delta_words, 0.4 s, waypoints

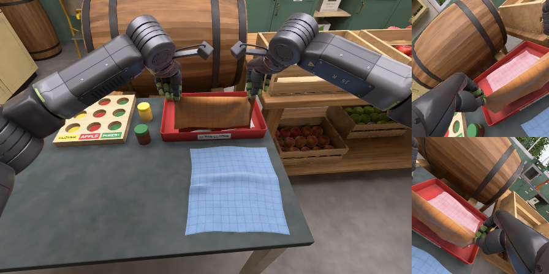R 137 353 506, -3 100 -1, -12 0 99, 0, tips 15 39 123, 18 53 125, 4 54 125, -12 48 122, -27 50 110. L -83 352 490, 3 100 0, 2 0 -100, 0, tips 16 -44 125, 21 -55 127, 2 -48 126, -13 -47 122, -28 -49 109. Base. Head -3 42. Camera 512, 0 73 68, 100 0 0

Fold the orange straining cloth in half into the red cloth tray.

R right 1 down 5 away 6 tipaway 0t505528486i501483493m500492496r500500500l500500500 L left 1 down 6 away 6t504468483i498523490m503508495r500499500l500499500 B500500500
